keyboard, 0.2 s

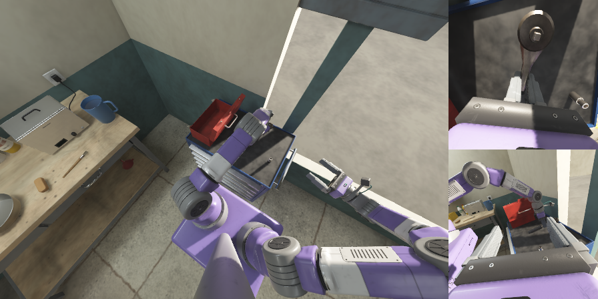R 402 618 211, -65 7 75, 76 8 65, 94. L 246 870 551, 12 99 10, 57 1 -82, 14. Camera 953, 0 90 44, 100 0 0

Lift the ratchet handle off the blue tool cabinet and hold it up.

L> f5 q11 l1 x14
